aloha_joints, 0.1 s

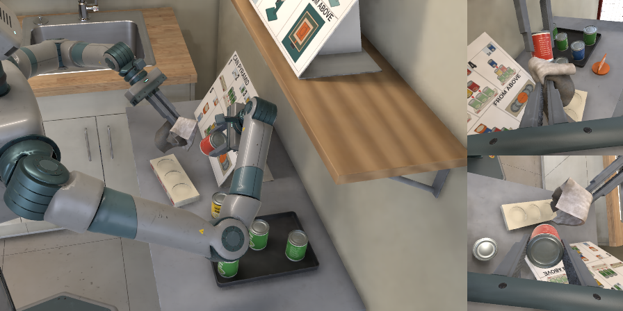R joints 59 24 -42 95 -89 96 -98, 598 -32 229, -16 60 -78, 41 76 50, 57. L joints 50 52 -49 136 -116 61 5, 535 93 242, 42 -67 -61, -89 -42 -15, 8. Torso joints 776. Base. Camera 7 -1086 1225, 40 64 -65, 87 -49 6
[0.866, 0.900, -0.854, 2.375, -2.024, 1.064, 0.093, 0.07, 1.033, 0.424, -0.739, 1.662, -1.550, 1.682, -1.711, 0.45, 0.776, 0.000, 0.000, 0.000]

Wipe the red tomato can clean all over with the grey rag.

[0.872, 0.899, -0.854, 2.372, -2.011, 1.069, 0.094, 0.05, 1.033, 0.425, -0.738, 1.665, -1.549, 1.682, -1.710, 0.37, 0.776, 0.000, 0.000, 0.000]
